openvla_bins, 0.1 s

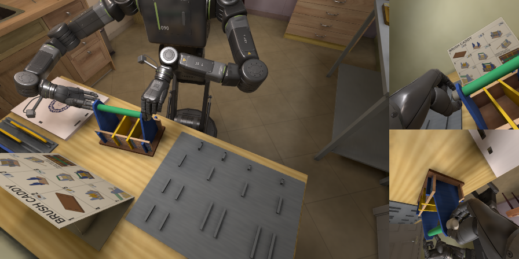R -403 -94 732, 96 22 -16, 14 10 98, 20, tips 13 29 124, 22 65 126, 4 64 125, -12 59 121, -28 61 109. L -175 -53 689, -23 81 53, 24 -48 84, 14, tips 15 -25 124, 15 -64 125, 7 -45 63, -10 -43 56, -22 -42 51. Base. Camera 720, -1 -57 -82

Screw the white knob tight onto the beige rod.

128 128 128 136 129 127 13 129 128 128 128 128 128 128 128 128 128 128 128 128 128 128 128 129 128 128 128 128 1 128 128 128 128 128 128 128 128 128 128 128 128 128 128 128 128 128 128
